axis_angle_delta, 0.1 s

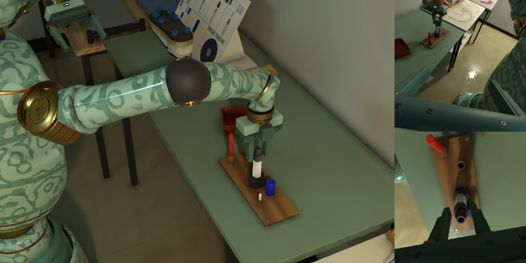R 516 -453 119, 0 0 -100, 95 -30 0, 36. L 353 51 325, -6 -83 -55, -100 4 5, 110. Camera -307 -1134 1027, 53 58 -62, 73 -69 -3

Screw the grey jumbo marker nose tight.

right position: 0.0 0.0 0.1; rotation: 0.00 0.00 1.00 26.9
left position: 0.0 0.0 0.0
